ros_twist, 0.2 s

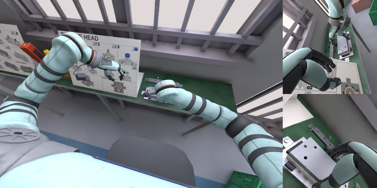R 445 2 816, 0 0 -100, 100 0 0, 70, tips 13 -2 105, 20 81 106, 6 81 106. L 402 215 943, 0 -1 -100, -50 86 -1, 23, tips 13 -22 104, 20 -57 105, 6 -57 105. Base. Head 14 52. Camera 144 20 1323, 47 15 -87, 24 -97 -4

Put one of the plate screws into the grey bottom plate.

right_twist: {linear: {x: 0.002, y: -0.002, z: 0.062}, angular: {x: 0.00, y: 0.00, z: 0.00}}
right_gripper: {position: 0.070}
right_thumb: {thumb_x: 0.000, thumb_y: 0.000, thumb_z: 0.000}
right_index: {index_x: 0.000, index_y: 0.000, index_z: 0.000}
right_middle: {middle_x: 0.000, middle_y: 0.000, middle_z: 0.000}
left_twist: {linear: {x: 0.000, y: 0.000, z: 0.000}, angular: {x: 0.00, y: 0.00, z: 0.00}}
left_gripper: {position: 0.023}
left_thumb: {thumb_x: 0.000, thumb_y: 0.000, thumb_z: 0.000}
left_index: {index_x: 0.000, index_y: 0.000, index_z: 0.000}
left_middle: {middle_x: 0.000, middle_y: 0.000, middle_z: 0.000}
cmd_vel: {linear: {x: 0.000, y: 0.000}, angular: {z: 0.00}}
head: {pan: 0.00, tilt: 0.00}
